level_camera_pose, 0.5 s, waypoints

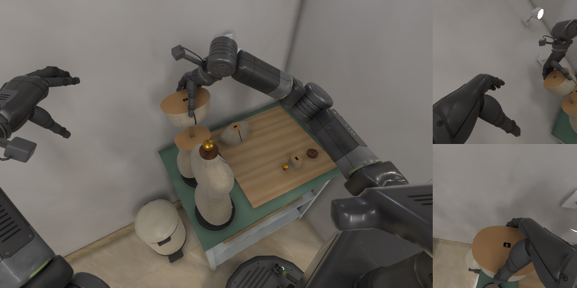R -119 484 533, -41 87 -28, -30 16 94, 96, tips 5 -15 121, 24 101 123, 3 105 124, -17 105 119, -29 118 91. L -326 324 353, 9 82 57, -13 57 -81, 96, tips 15 12 123, 21 -106 124, 4 -106 125, -13 -107 122, -28 -104 102. Base. Camera 1640, -3 80 60, 100 3 0
R470621383459587472470516594096t500500500i500500500m500500500r500500500l500500500 L418581338509582557487557419096t500500500i500500500m500500500r500500500l500500500 B500500500

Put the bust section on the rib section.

R473637383460587470467517593091t517532506i500490502m500491501r500485502l501500499 L419581338
